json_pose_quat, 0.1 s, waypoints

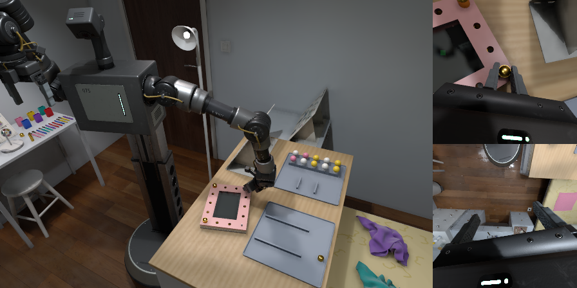R 384 -51 742, 0 0 -100, 0 100 0, 110. L -33 561 48, -41 -50 -77, -78 63 1, 23. Base. Camera 1014 683 1100, -78 -20 -59, -21 98 -6
{"right": {"position": [0.384, -0.051, 0.742], "rotation": [0.000, 0.000, -1.000, 0.000], "gripper": 0.110}, "left": {"position": [-0.033, 0.561, 0.048], "rotation": [0.311, 0.405, -0.848, 0.143], "gripper": 0.023}, "base": [0.000, 0.000, 0.000]}

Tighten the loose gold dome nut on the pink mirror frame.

{"right": {"position": [0.383, -0.051, 0.743]}, "left": {"rotation": [0.335, 0.205, -0.916, 0.076], "gripper": 0.012}}
